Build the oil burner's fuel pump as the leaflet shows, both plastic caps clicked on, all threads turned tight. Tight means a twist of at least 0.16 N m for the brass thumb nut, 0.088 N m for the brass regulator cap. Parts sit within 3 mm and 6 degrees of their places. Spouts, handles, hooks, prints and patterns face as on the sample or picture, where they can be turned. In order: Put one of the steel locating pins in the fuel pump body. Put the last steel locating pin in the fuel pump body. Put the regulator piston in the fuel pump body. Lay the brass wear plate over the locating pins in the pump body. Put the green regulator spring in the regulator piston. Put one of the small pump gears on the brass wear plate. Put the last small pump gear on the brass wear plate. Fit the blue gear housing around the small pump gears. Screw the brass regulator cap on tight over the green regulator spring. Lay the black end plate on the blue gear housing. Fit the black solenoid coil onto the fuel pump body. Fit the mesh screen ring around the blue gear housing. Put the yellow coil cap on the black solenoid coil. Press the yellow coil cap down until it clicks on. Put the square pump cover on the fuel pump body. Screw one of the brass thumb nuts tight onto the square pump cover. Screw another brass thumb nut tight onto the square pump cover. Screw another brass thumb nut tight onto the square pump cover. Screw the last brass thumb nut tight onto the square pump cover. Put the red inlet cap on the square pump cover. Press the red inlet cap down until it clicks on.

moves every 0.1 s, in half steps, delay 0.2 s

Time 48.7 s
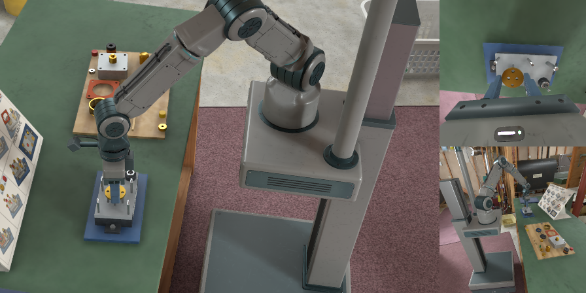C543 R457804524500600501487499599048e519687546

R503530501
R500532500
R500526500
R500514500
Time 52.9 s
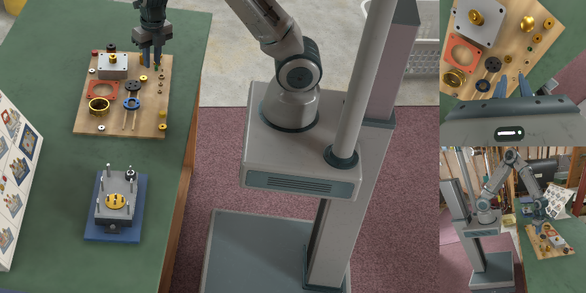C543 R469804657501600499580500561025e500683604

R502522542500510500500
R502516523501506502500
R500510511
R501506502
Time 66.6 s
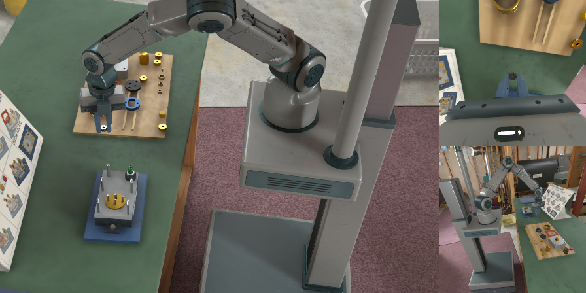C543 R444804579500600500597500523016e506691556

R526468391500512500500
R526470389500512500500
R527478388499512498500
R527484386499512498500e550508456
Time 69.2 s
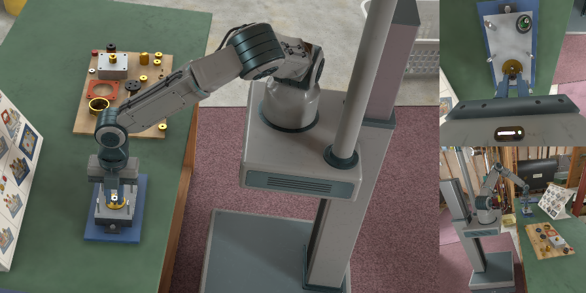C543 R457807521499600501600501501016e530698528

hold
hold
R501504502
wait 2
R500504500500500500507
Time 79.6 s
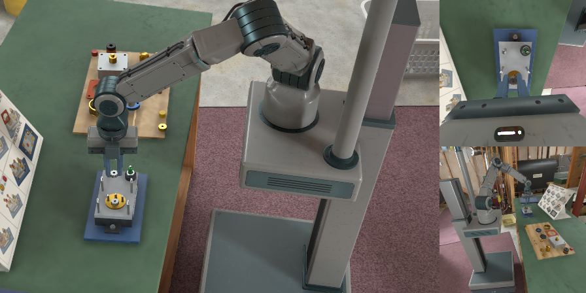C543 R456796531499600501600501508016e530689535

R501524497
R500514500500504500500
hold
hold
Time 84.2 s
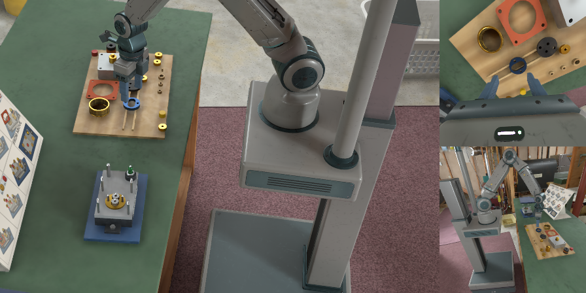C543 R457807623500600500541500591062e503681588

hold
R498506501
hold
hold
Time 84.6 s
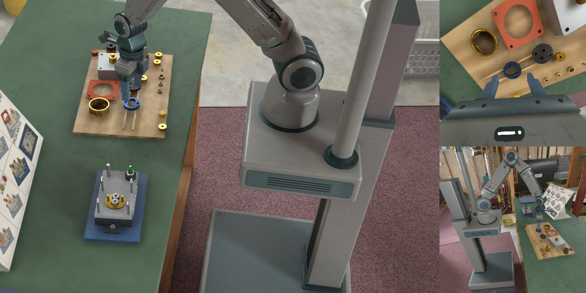C543 R457809626501600501537499593062e501683591

hold
R500512500
R500524500
R500540500498502501500
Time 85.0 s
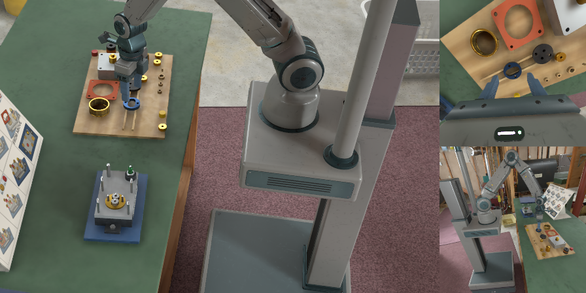C543 R457809626501600501537499593062e500683591

R498546501
R500540500
R500528500
R500516500
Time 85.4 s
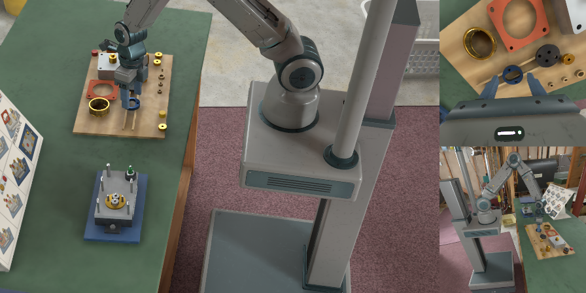C543 R456817626500600500538500593062e497686593

R501510502
hold
hold
hold
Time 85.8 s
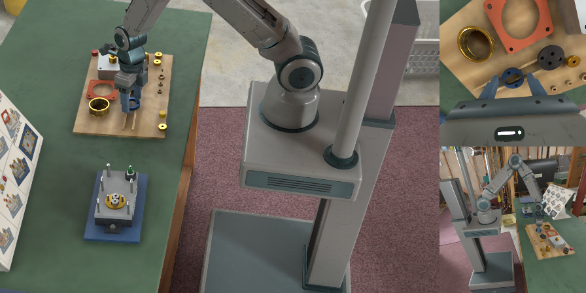C543 R457819626500600500538500593062e495689594

R500502500500500500497
hold
R500502500500500500497
hold
R500502500500500500497
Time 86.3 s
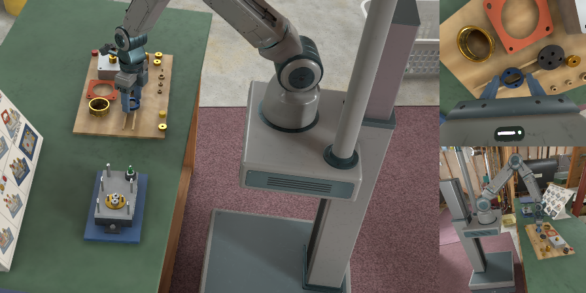C543 R457819626500600500538500593059e494689595

hold
R500502500500500500497
hold
R500502500500500500497
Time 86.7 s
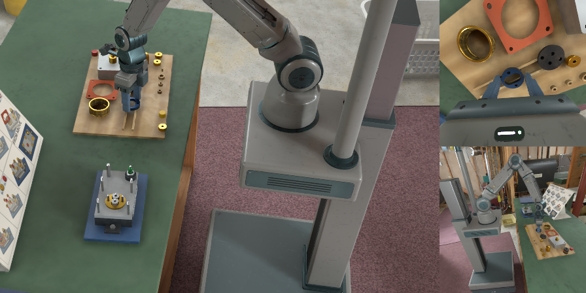C543 R457819626500600500538500593053e494689595

hold
R500502500500500500497
hold
R500496500500500500497
R500484500
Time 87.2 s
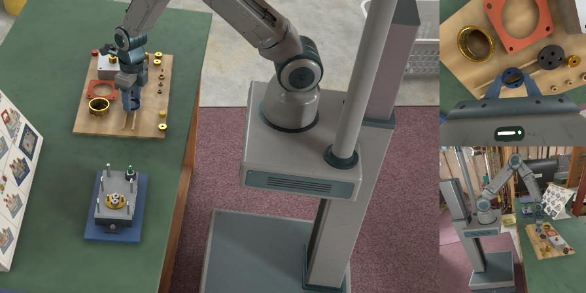C543 R457819626500600500538500593048e494689594

R500472489
R500464470
R501458444e537470448
R502454418
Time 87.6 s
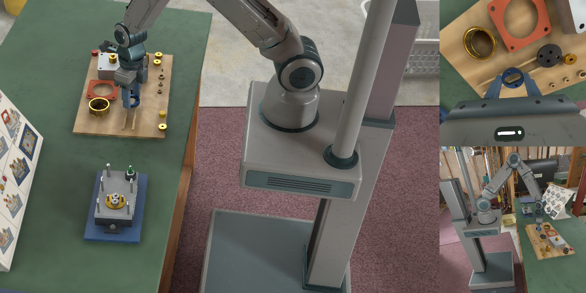C543 R456815625500600500538500593048e496687593

R502456399
R502458393
R501462391
R502464389
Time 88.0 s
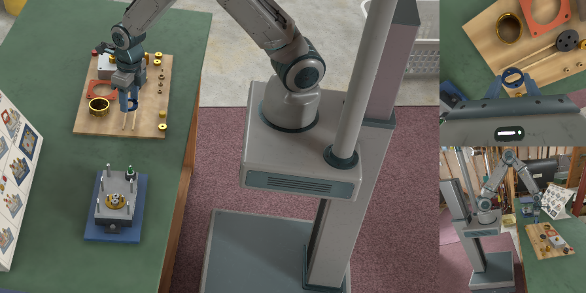C543 R457806608500600500538500593048e504681582

R502466389
R502468389
R502470389500500500500e545492448
R502472389
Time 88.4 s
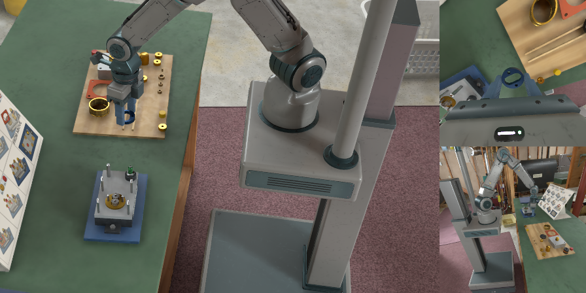C543 R457798585500600500538500593048e514677571

R502476387
R502480387
R501484385
R500490383
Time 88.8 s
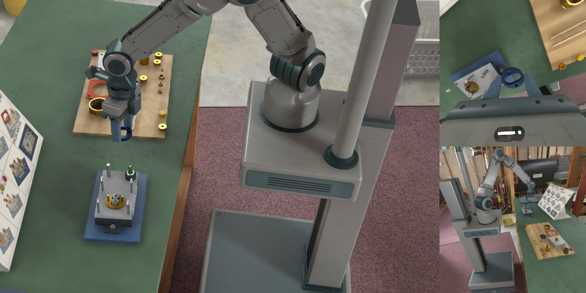C543 R457792563500600500538500593048e522676561

R501500385
R502512387e512528445
R502528399
R501542421
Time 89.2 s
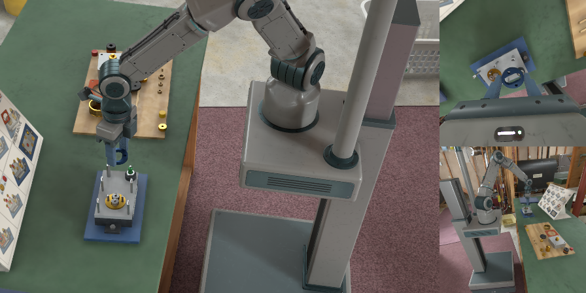C543 R457791539500600500538500592048e526678552

R499546451
R500540477
R499530492
R500518500
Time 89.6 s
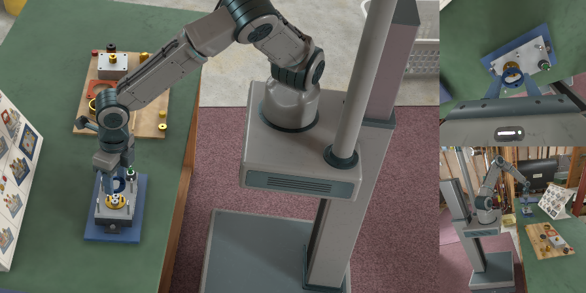C543 R457798525500600501538499592048e525686542

R500508500
hold
R500502500
hold
hold
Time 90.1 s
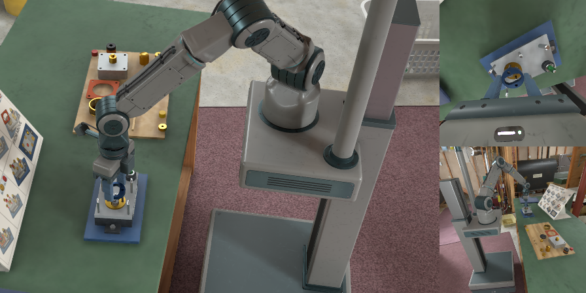C543 R457802524500600500538500593048e524688541

R499508503
R499516503
R499518503
R500516500
R502518499
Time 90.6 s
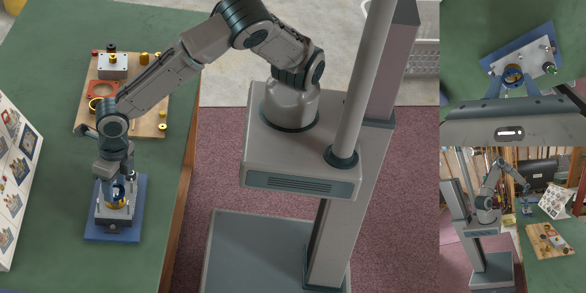C543 R457803524500600500538500593048e523689541

R502524499
R500526500
R500524500
hold
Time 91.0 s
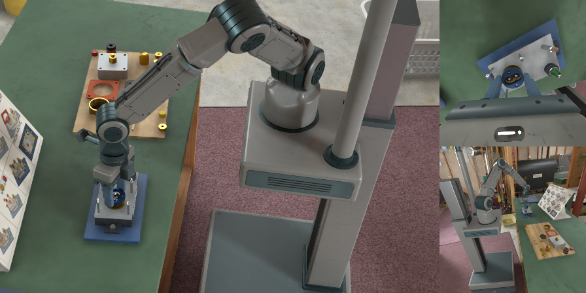C543 R457807524500600500538500593048e522690540

R500506500498500501500
hold
hold
R500490500
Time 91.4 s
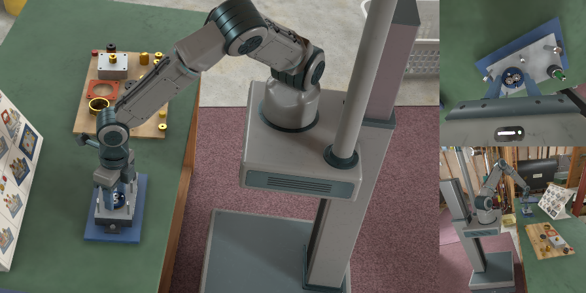C543 R457809524500600500538501593048e521692539

R501476502
R499450504
R500434511
R497432527
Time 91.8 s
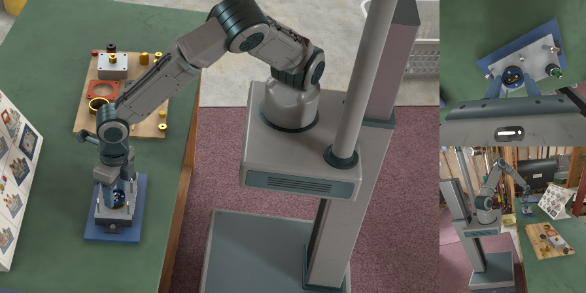C543 R457806524500600499538501593048e521690540

R499450545
R496480559
R496510559
R496538542e484508504
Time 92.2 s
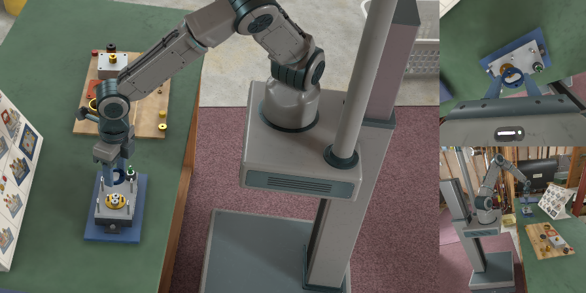C543 R457794531499600499538501593048e525683546

R499554520
R501562504
R500558500
R499548503
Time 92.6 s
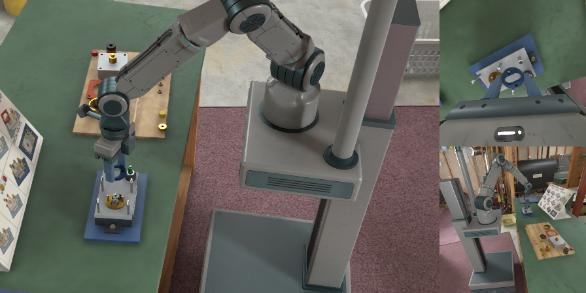C543 R456802538500600499538501593048e522684548

R500534500
R500520500
R500524500
hold
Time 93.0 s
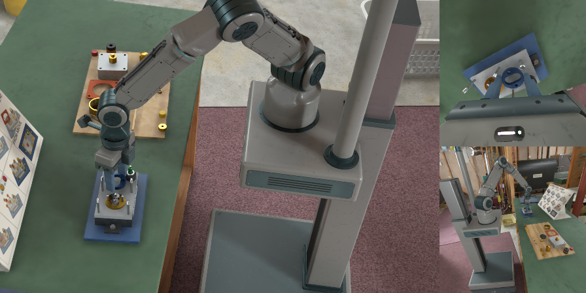C543 R456808538500600500538500593048e518688545

hold
R500510500
R500496500
R502468499
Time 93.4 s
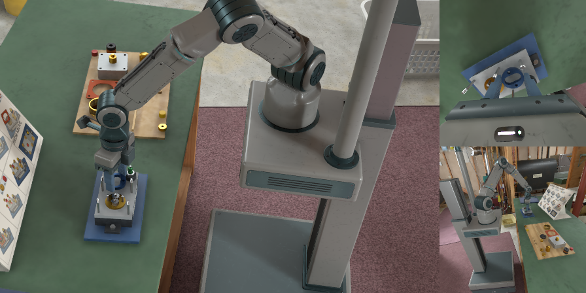C543 R456808538500600501538499592048e518689545

R500442500497502503500
R500442500497506503500
R500464500498514501500
R500484500500524500500
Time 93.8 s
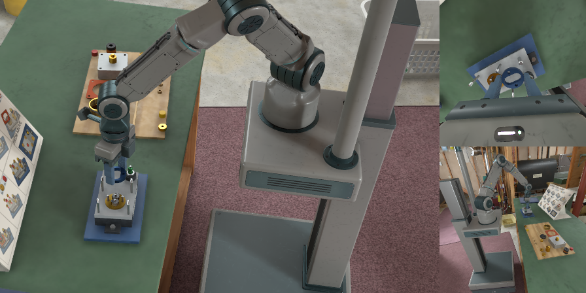C543 R456801538499600500539501592048e521685547

R499494498500532500500
R500500500500538500500
R500502500500538500500e510506481
R500502500500538500500
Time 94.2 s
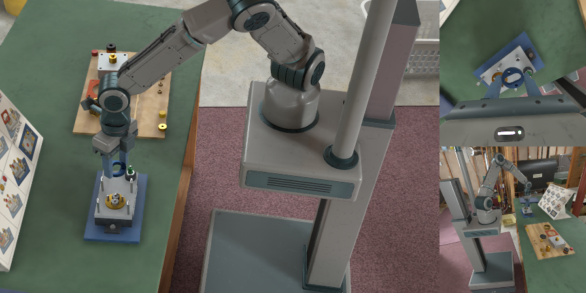C543 R456797538499600499555501584048e524683548

R500502500500538500500
R500504500500538500500
R501502502500538500500
R502502499499538498500
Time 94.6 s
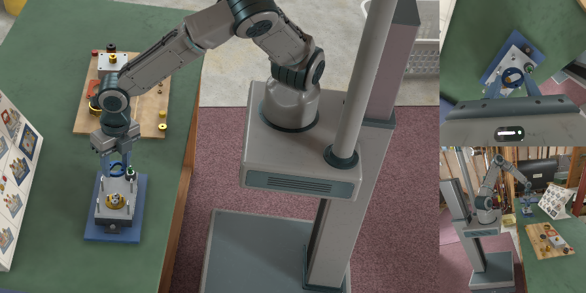C543 R456797538499600500575501566048e526684544

R500502500499538498500
R498502501500538500500
R500502500500538500500
R501502502502538499500
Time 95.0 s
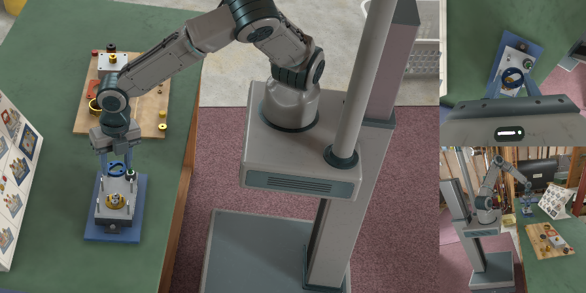C543 R456797538499600500590501543048e527685542

R501502502502538499500
R500502500500538500500
R502504499500536500500
R499516503500526500500e503514484
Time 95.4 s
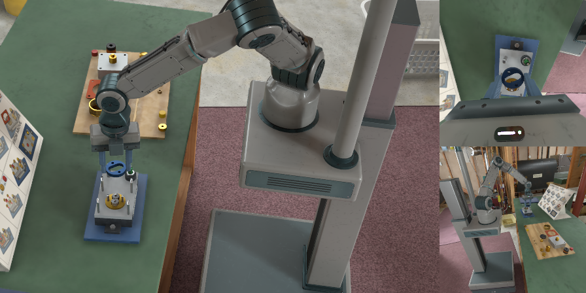C543 R456797538499600501598501517048e528687539

R500532500500516500500
R500548500
R500556500
R500550500
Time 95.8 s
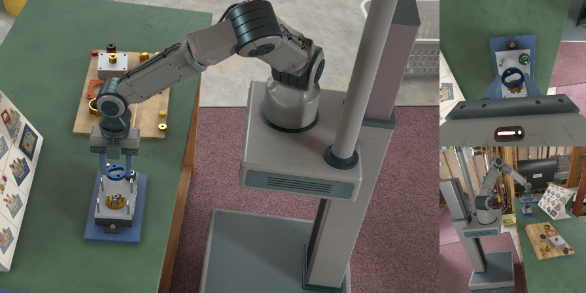C543 R457801538499600501600501501048e528690536

R501536502
R500520500
R501512502
hold
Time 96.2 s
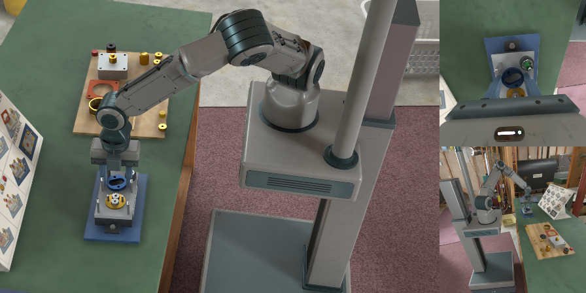C543 R456809538499600501600501501048e524694534

hold
R500502500
hold
R500502500500502500507
hold
R500502500500500500500
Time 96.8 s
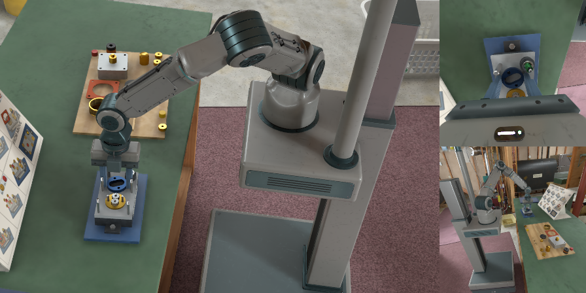C543 R457811538499600501600501501048e524695534

hold
R500500500
R500490500
R500474500
R501454502
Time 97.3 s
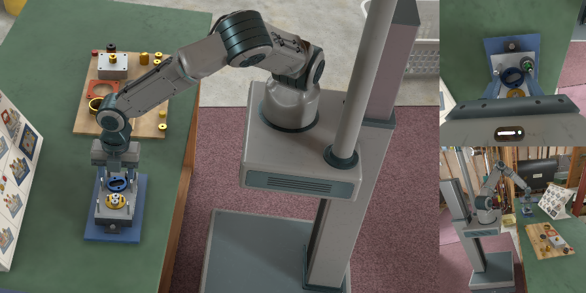C543 R457810538499600501600501500055e524695534

R500440500
R502442487
R501456472500500500497
R502478442e523504481
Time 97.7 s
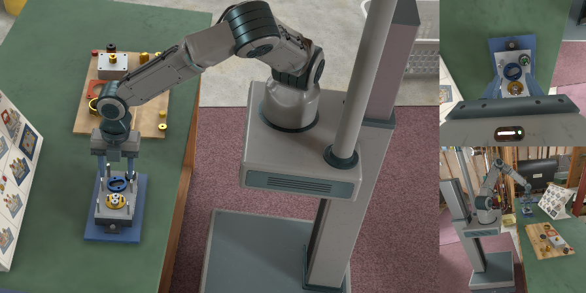C543 R457800538499600501600501500055e527691536

R504494422499500498497e521520469
R506514421e512526468
R505526443500500500497
R502530471
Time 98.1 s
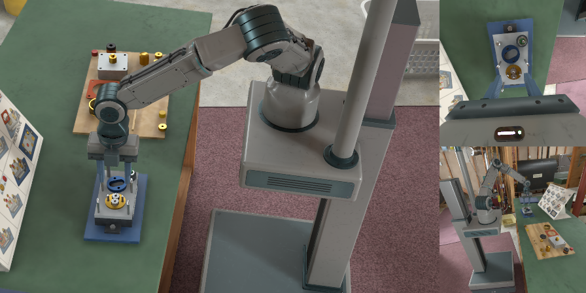C543 R457796528500600501600500500049e532691533

R500528489500500500497
R500520500
R499512503500500500497
hold
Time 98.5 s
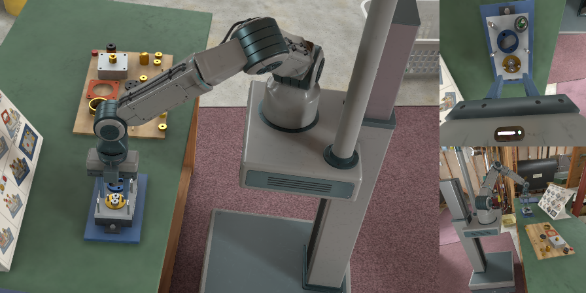C543 R458801520500600501600500500043e531695529

R500504500500500500497
hold
R500502500500500500497
hold
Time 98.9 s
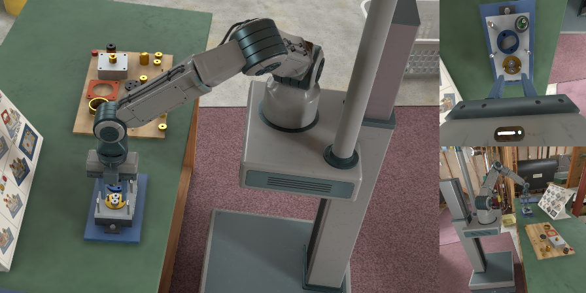C543 R457802520500600501600500500037e531696529

R500502500500500500497
hold
R501502502498500501497
hold
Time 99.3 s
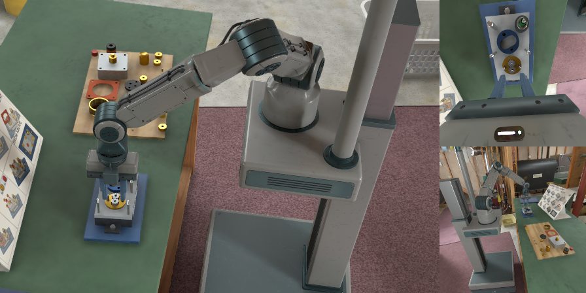C543 R457802520500600501600500500031e531696529

R500502500500500500497
R499508498
R497518499
R498528501
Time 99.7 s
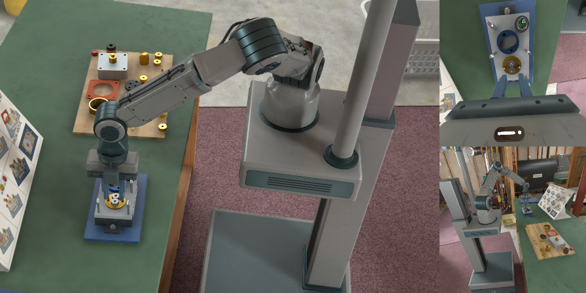C543 R457802520500600501600500500025e531696529

R498532501
R500528500
R501520502
R501512502
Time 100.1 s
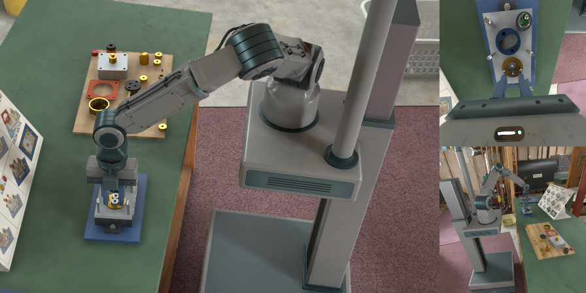C543 R457807520500600501600500500025e529698528

R500508500
hold
hold
hold
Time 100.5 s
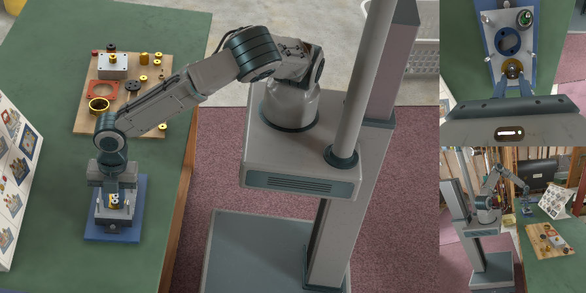C543 R457809520500600501600500500025e528699527

R501502502500500500497
R501502502500500500496
R501502502500500500497
hold
R500502500500500500497
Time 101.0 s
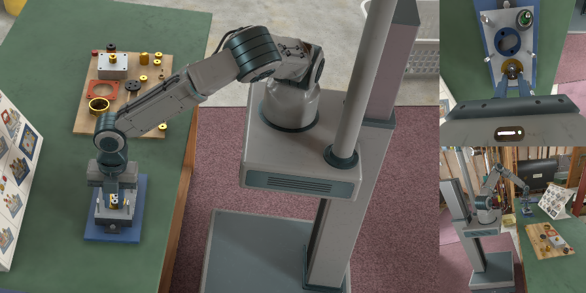C543 R457809520500600501600500500021e528700527

hold
R500502500500500500497
hold
hold
hold
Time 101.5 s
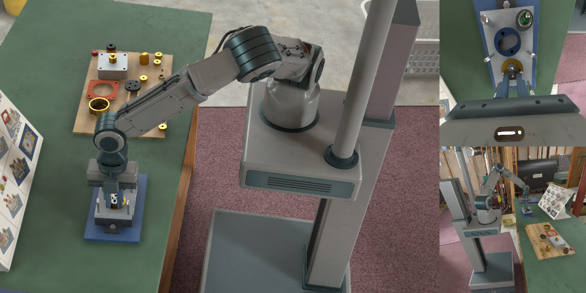C543 R457809520500600501600500500015e528700527

R501502502500494500500
R503502501500482500500
R503502501500472500500
R503502501500466500500
R502502499500472500500
hold
